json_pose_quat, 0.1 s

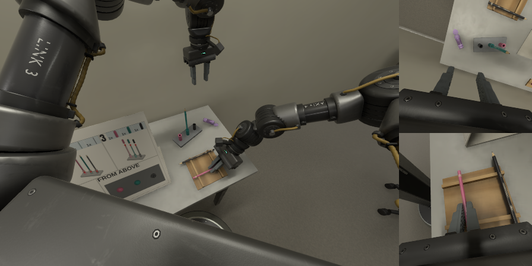R 357 23 23, -42 49 -76, 76 65 -1, 7. L 623 144 255, -1 -1 -100, -71 70 0, 46. Base. Head 14 52. Camera 123 19 549, 60 15 -78, 25 -97 0
{"right": {"position": [0.357, 0.023, 0.023], "rotation": [0.313, -0.393, -0.853, -0.141], "gripper": 0.007}, "left": {"position": [0.623, 0.144, 0.255], "rotation": [0.007, 0.385, -0.923, 0.005], "gripper": 0.046}, "base": [0.000, 0.000, 0.000], "head": [0.250, 0.901]}

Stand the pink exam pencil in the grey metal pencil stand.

{"right": {"position": [0.357, 0.023, 0.032], "rotation": [0.312, -0.396, -0.852, -0.142], "gripper": 0.000}}
